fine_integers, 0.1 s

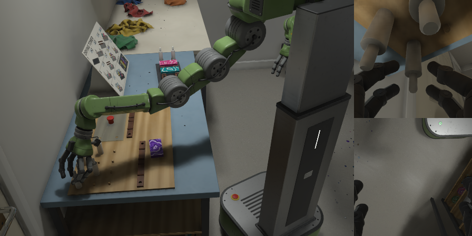R 337 -310 23, 0 0 -100, 0 100 0, 126, tips 18 -74 147, 18 74 147, -18 74 147, -18 -74 147. L 73 912 67, -23 47 -85, -90 -44 0, 36, tips 18 26 147, 18 -26 146, -18 -26 147, -18 27 147. Base. Camera -830 936 887, 73 -35 -58, -47 -88 -5
33717,-30971,2277,-1,-31403,-2,12610,1843,-7383,14668,1842,7364,14674,-1842,7364,14674,-1842,-7365,14673,7305,91186,6664,-23515,14701,6661,3587,1815,2603,14657,1842,-2584,14617,-1842,-2639,14682,-1842,2670,14690,0,0,0

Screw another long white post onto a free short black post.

33726,-30974,2276,-2,-31409,-12,12610,1843,-7381,14669,1842,7362,14675,-1842,7362,14675,-1842,-7362,14675,7262,91311,6448,-23475,14702,6672,3613,1814,2611,14655,1842,-2663,14626,-1842,-2621,14677,-1842,2624,14654,-9,-8,0
